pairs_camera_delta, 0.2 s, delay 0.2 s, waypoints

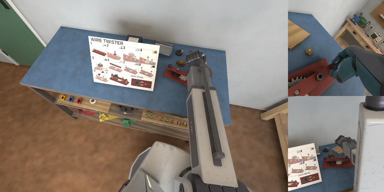R 367 -118 894, -1 45 89, 100 -1 2, 18, tips 15 31 122, 24 64 123, 6 64 123, -8 28 64, -17 31 56. Base. Head 34 63. Camera 1663, 0 -45 -89

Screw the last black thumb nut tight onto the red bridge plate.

position x=+1 y=-1 z=+0 rotation rx=-0.9 ry=+24.6 rz=+47.0 grip=-2 thumb thumb_x=+1 thumb_y=+0 thumb_z=+0 index index_x=+0 index_y=+1 index_z=+0 middle middle_x=+0 middle_y=+1 middle_z=+0 ring ring_x=-1 ring_y=+0 ring_z=+0 little little_x=+1 little_y=+0 little_z=+1 | base forward=+0 left=+0 turn_left=+0.0
